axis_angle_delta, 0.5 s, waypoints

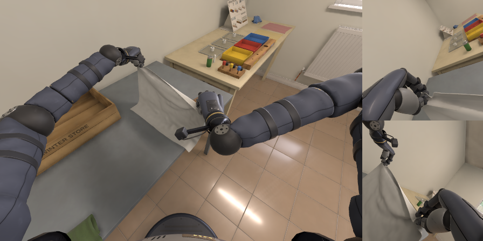R 506 -70 232, 62 5 -79, 78 7 62, 0, tips 15 40 125, 23 51 126, 3 50 126, -12 47 122, -27 49 109. L 804 206 233, 43 -8 -90, -88 16 -44, 0, tips 16 -45 122, 22 -55 125, 4 -55 124, -13 -51 122, -28 -53 110. Base. Head 0 50. Camera 126 1 603, 64 0 -77, 0 -100 0

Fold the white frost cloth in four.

right position: 4.0 -4.0 -5.0; rotation: 0.43 0.54 -0.72 0.1; thumb: 0.3 2.0 -0.8; index: -0.3 -1.2 -0.4; middle: 0.1 -0.6 -0.3; ring: 0.0 0.0 0.0; little: 0.0 0.0 0.0
left position: 4.0 -3.0 -5.0; rotation: 0.70 -0.68 0.23 0.2; gripper: 0.1; thumb: 0.1 -1.0 -0.4; index: -0.1 0.8 -0.3; middle: 0.1 0.2 0.0; ring: 0.0 -0.1 0.0; little: 0.0 0.0 0.0
base: 0.0 0.0 0.0
